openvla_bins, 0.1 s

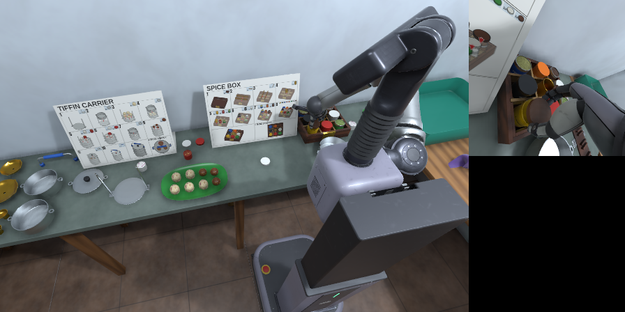R 370 -152 1157, 3 63 78, 63 -62 47, 45, tips 13 10 105, 20 68 105, 6 68 105, -8 36 47. Base. Camera 916, -2 -62 -78

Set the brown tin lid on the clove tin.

128 128 128 128 128 128 98 128 128 128 128 128 128 128 128 128 128 128 128 128 113 128
